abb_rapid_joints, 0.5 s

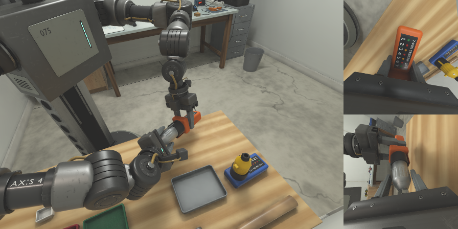R joints 83 40 -103 87 -25 42 -69, 549 -110 115, -15 88 -45, 60 -28 -75, 52. L joints 88 8 -93 87 -71 -13 63, 580 -7 86, 25 -22 -94, 93 -21 30, 46. Torso joints 638. Camera 733 -404 554, -33 63 -70, 91 40 -7
T_ROB_R: MoveAbsJ [82.6,40.2,-103.1,87.1,-25.1,42.2,-68.5], vmax, fine, tool0;
T_ROB_R: g_MoveTo 51.9;
T_ROB_L: MoveAbsJ [88.5,7.8,-93.0,86.8,-70.9,-13.3,63.1], vmax, fine, tool0;
T_ROB_L: g_MoveTo 45.8;
Set_torso [638.1];

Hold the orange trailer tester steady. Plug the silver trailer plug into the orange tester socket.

T_ROB_R: MoveAbsJ [66.7,54.3,-95.8,101.5,-1.6,26.6,-73.1], vmax, fine, tool0;
T_ROB_L: MoveAbsJ [88.4,8.2,-92.9,87.0,-70.7,-13.3,63.0], vmax, fine, tool0;
T_ROB_L: g_MoveTo 35.5;
Set_torso [639.1];
